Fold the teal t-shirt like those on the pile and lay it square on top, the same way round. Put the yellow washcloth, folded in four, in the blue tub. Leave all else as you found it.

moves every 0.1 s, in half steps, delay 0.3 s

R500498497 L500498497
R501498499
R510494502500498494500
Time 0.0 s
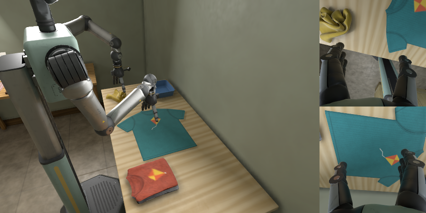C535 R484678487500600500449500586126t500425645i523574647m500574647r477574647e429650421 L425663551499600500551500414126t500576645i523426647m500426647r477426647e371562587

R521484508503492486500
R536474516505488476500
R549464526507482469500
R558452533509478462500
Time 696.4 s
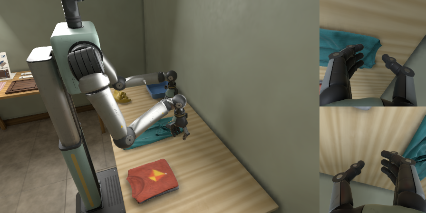C535 R530689451510599498431508571040t500470645i523528647m500528647r477528647e458648404 L523693530507600495589496545044t500532645i523470647m500470647r477470647e431642522

R505502550504472499500 L500504497
R505504547504472502500e488502555 L499506499501498501500
R505504547504470502500e485500555 L500506500
R505504547506470500500e490498551 L500508500
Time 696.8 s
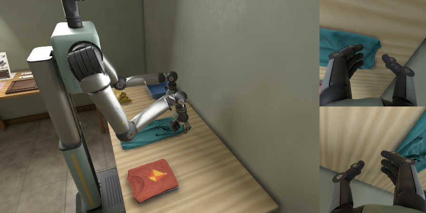C535 R532690463509600503417506555040t500470645i523528647m500528647r477528647e457648414 L524694530506600495589497546044t500532645i523470647m500470647r477470647e431642522

R505504544504472499500e494496546 L500508500
R505504541504472499500e498494542 L500508497500498500500
R506506538501474501500e504490540 L501506499499498501500
R506508538500476503500t500499500i500501500m500501500r500501500 L500508500499498501500
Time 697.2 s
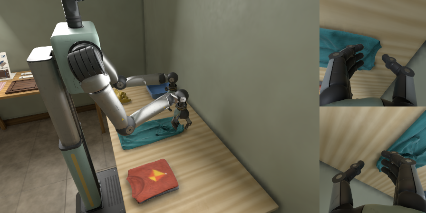C535 R534691473507599508407503535041t500470645i523529647m500529647r477529647e455648425 L524696530506600495588497547044t500532645i523470647m500470647r477470647e432641523

R506512538499476501500 L499508499499498501500
R504514537499476501500 L500510497
R503518535499478501500 L501510499499498501500
R504520534499478501500t500499500i500501500m500501500r500501500 L500510500
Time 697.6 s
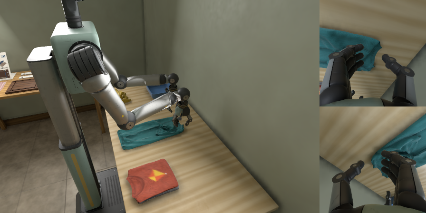C535 R535693482503600509401502517042t500469645i523529647m500529647r477529647e457646432 L525698530505600494588498548044t500532645i523470647m500470647r477470647e433641524

R503522533499476501500 L500510497500498503500
R504524531500476503500 L500512497e506496500
R505526528500478503500e526482519 L501512499
R503524527499480501500 L500512497500498500500
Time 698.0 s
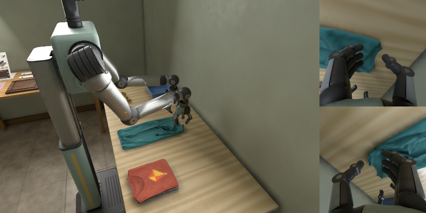C535 R537698490501600508400501499043t500469645i523530647m500530647r477530647e460643437 L525701530504600494587500549044t500532645i523470647m500470647r477470647e434640524

R501514516500486500500
R498502504
hold
hold
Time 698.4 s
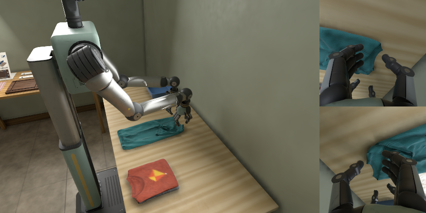C535 R538704496497600506401499483044t500468645i523530647m500530647r477530647e465640441 L526704529503600494587501550044t500532645i523470647m500470647r477470647e434640524

L497498500
hold
hold
R501498499
